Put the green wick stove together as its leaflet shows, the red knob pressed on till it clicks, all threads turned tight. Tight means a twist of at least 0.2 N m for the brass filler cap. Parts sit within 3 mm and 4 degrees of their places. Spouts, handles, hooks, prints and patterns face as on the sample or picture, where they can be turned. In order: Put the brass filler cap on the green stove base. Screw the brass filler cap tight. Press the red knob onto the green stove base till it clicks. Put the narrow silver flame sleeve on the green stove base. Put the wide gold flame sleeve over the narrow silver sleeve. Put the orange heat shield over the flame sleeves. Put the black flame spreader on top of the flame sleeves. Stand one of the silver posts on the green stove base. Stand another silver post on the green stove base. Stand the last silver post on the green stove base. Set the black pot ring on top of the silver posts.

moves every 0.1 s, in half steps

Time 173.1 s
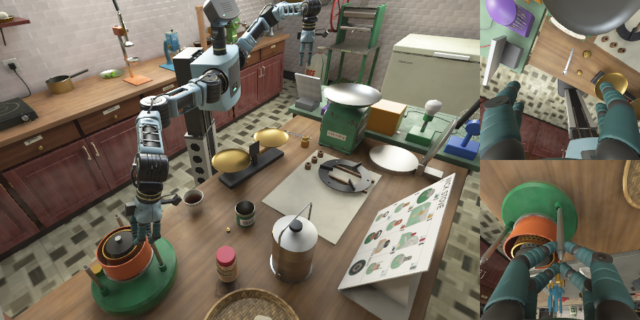C538 R426643356470593478557498418006t519490631i519512631m481505630r481495630e425593443 L577597580500600500476500403112t519566631i519434631m481434631r481566631e538556644

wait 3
R499498504
hold
hold
R496502505
R496506507
hold
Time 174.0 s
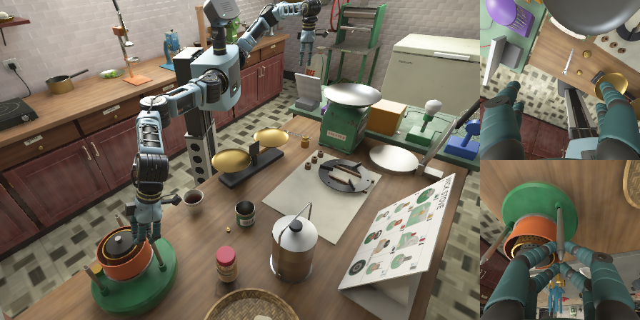C538 R426644356470593478557498418006t519490631i519512631m481505630r481495630e424593443 L577597579500600500476500403112t519566631i519434631m481434631r481566631e538556644

hold
hold
hold
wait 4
R496498501
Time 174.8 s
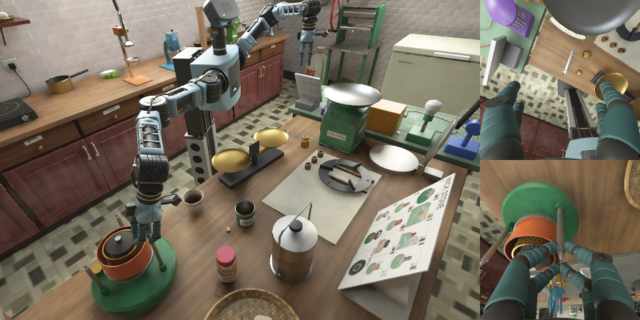C538 R426644356470593478557498418006t519490631i519512631m481505630r481495630e424593443 L577597579500600500476500403112t519566631i519434631m481434631r481566631e538556644

R496500501
R497504501
R499508504
R499510504
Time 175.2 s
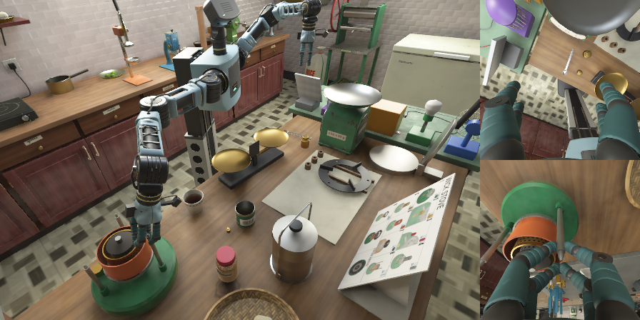C538 R426645356470593478557498418006t519490631i519512631m481505630r481495630e424593443 L577597579500600500476500403112t519566631i519434631m481434631r481566631e538556644

R499512504
R497512503
R497512501
R499512502
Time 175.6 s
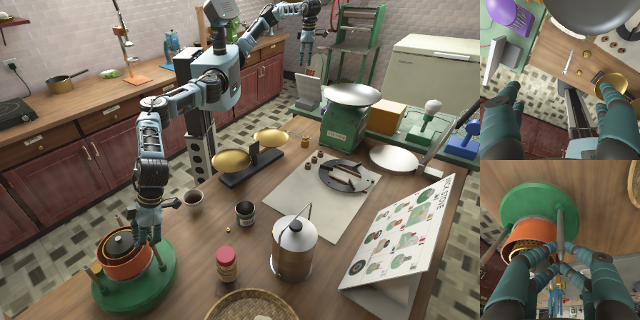C538 R425648356470593478557498418006t519490631i519512631m481505630r481495630e424593443 L577597579500600500476500403112t519566631i519434631m481434631r481566631e538556644

R499510502
R499512504
R499512504
R499512504
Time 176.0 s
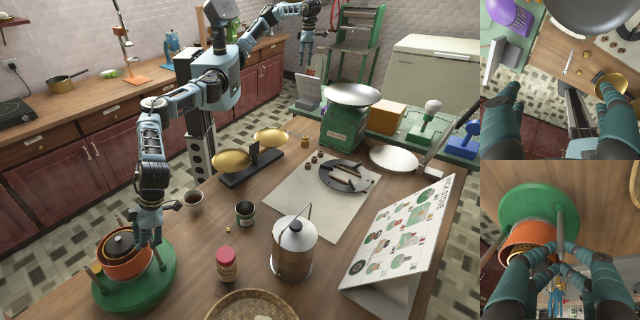C538 R426649356470593478557498418006t519490631i519512631m481505630r481495630e424594443 L577597579500600500476500403112t519566631i519434631m481434631r481566631e538556644

R499512504
R499512502
hold
R499504502
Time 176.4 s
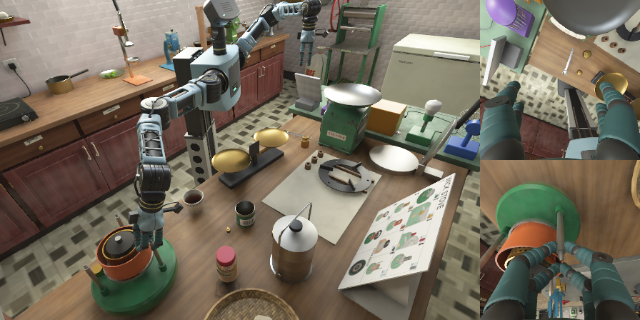C538 R426652356470593478557498418006t519490631i519512631m481505630r481495630e424594443 L577597579500600500476500403112t519566631i519434631m481434631r481566631e538556644

hold
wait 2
Rt500508497i500486494m500489495r500511495
R497498503498502499500t500499500i500500501m500501500r500501500
Rt500498500i500502500m500502500r500498500
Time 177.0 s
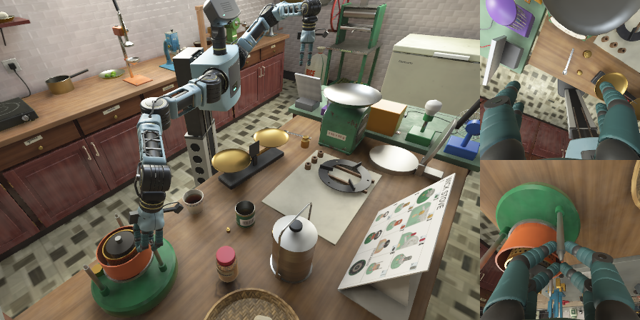C538 R426652356470593477556498417009t519489631i519514632m481507631r481494631e424594443 L577597580500600500476500403112t519566631i519434631m481434631r481566631e538556644

R497494503t500496500i500504500m500504500r500496500
R497484503500500500500t500492500i500508499m500510500r500490500
R499468504t500492500m500510500r500490500
R503446505t500496499i500502499m500508500r500492500
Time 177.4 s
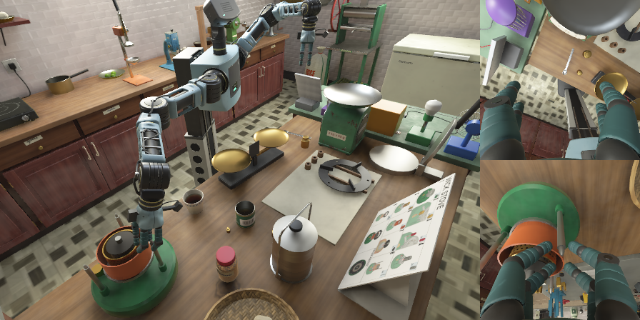C538 R426649356470593477556498417024t519481631i519521631m481515631r481485631e424594443 L577597579500600500476500403112t519566631i519434631m481434631r481566631e538556644

R509430511500502500500
R535426530501508498500t500501500m500502500
R563434552503514497500r500499500e488492511
R598450575504518495500
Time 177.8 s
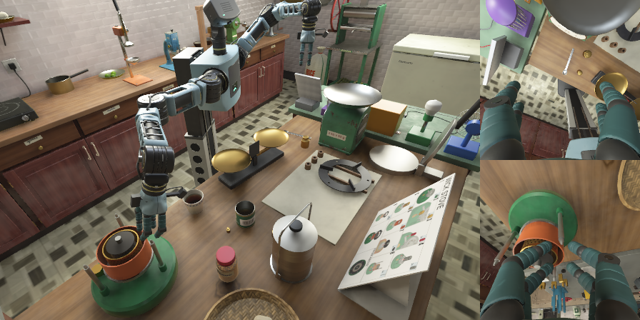C538 R432639361470593479553498415022t519481631i519519631m481518631r481482631e423591444 L577597580500600500476500403112t519566631i519434631m481434631r481566631e538556644

R623466594504524493500t500503500i500496500m500498500r500503500
R638480607504526493500t500504498i500494498m500494498r500506498
R644492613505528491500t500503500i500497500m500498500r500502500
R646500616506528489500t500505499i500493498m500493498r500507498e516494488
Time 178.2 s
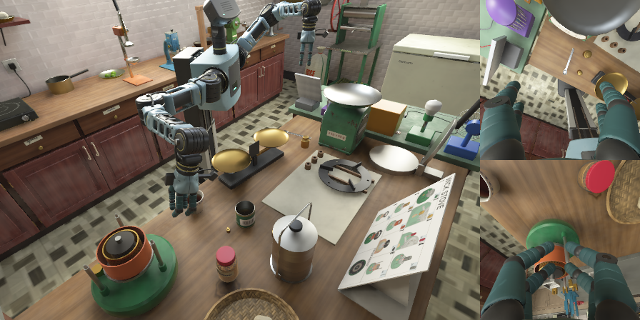C538 R453636376472595484541497409014t519485630i519515630m481515630r481485630e421591445 L577597580500600500476500403112t519566631i519434631m481434631r481566631e538556644

R648508616507528490500t500498501i500501501m500502501r500499501e527494481
R647514618507530490500t500504499i500492498m500492498r500508498
R647516618506530489500t500498500i500502501m500503501r500497501
R648520616506528489500t500499501
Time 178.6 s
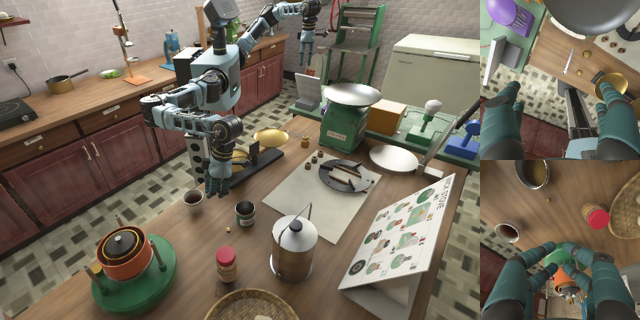C538 R476638393474596490526497404010t519486630i519512630m481512630r481488630e426591442 L577597579500600500476500403112t519566631i519434631m481434631r481566631e538556644

R648522616506528489500
R648526616506528489500m500502501
R648528616504528489500
R645530618504528489500
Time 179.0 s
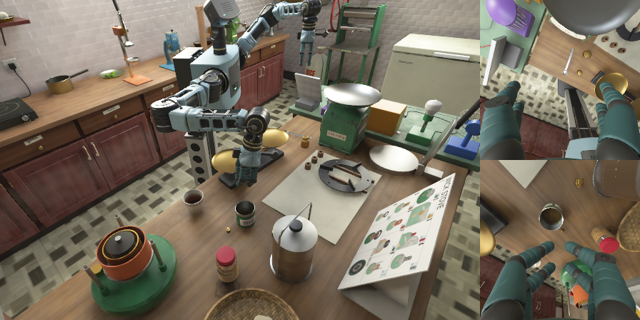C538 R496641408478597495514498401014t519485631i519515631m481515631r481485631e436593436 L577597579500600500476500403112t519566631i519434631m481434631r481566631e538556644

R645532618502528488500
R645534618502528488500
R648536616502528488500
R646538616502528488500
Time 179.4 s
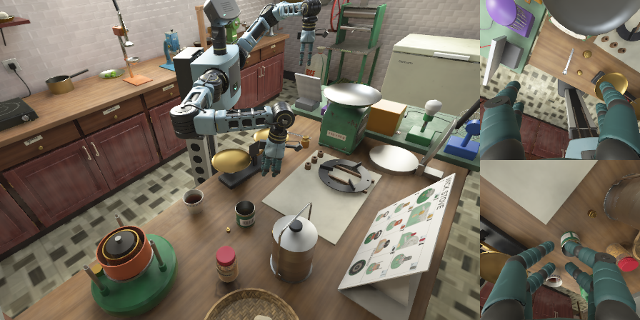C538 R521647427483599499497498400014t519485631i519515631m481515631r481485631e452596432 L577597580500600500476500403112t519566631i519434631m481434631r481566631e538556644

R646540616502530488500
R646542616502530488500e633526503
R645544618500528487500
R643546617500528487500
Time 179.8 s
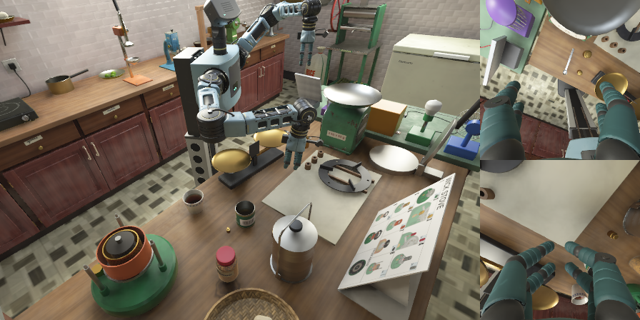C538 R541653442487599501484499401014t519485631i519515631m481515631r481485631e472601431 L577597580500600500476500403112t519566631i519434631m481434631r481566631e538556644

R644550615498526487500
R642554615498528487500
R640558614497526489500
R635562610497526489500
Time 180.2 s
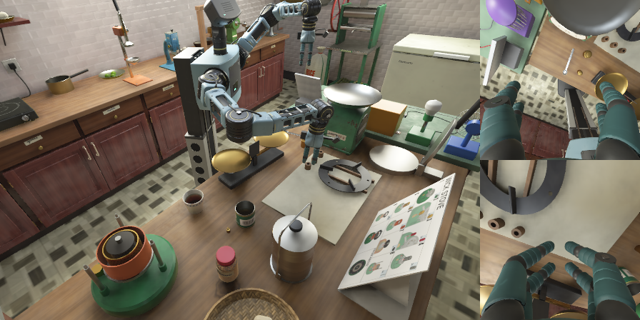C538 R566662461493600501468499405014t519485631i519515631m481515631r481485631e493606438 L577597580500600500476500403112t519566631i519434631m481434631r481566631e538556644

R628564604497524489500e618528584
R613566593497522489500
R598566580497520491500
R578564565497516491500
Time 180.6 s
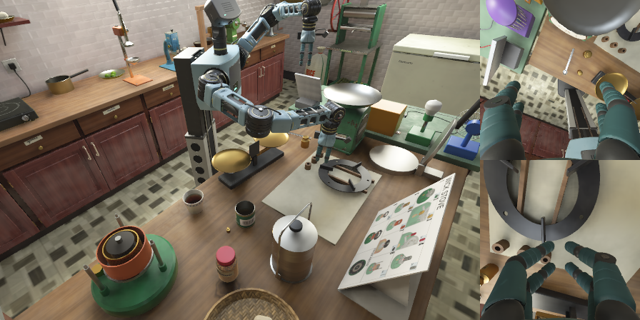C538 R584672475497600501457499409014t519485631i519515631m481515631r481485631e510610451 L577597580500600500476500403112t519566631i519434631m481434631r481566631e538556644

R558562550498512493500
R538556533
R521548519499504496500
R510532509
